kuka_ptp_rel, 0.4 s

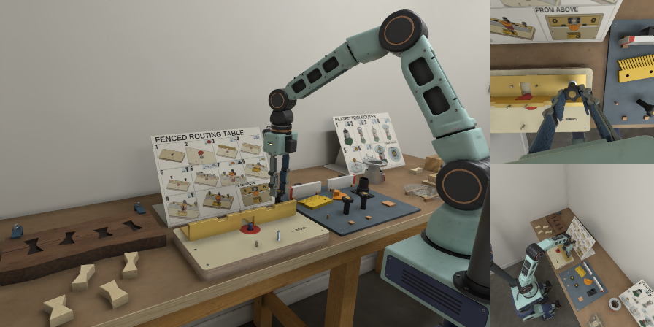R joints -6 27 16 98 -8 56 -169, 501 156 107, -1 0 -100, 23 -97 0, 33. Torso joints 285. Base. Camera -291 760 474, 82 -50 -28, -51 -86 2

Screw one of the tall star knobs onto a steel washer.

PTP_REL {A1 -6.25, A2 -0.67, A3 -8.14, A4 0.14, A5 4.27, A6 -0.50, A7 37.99}
GRIP(0.0)
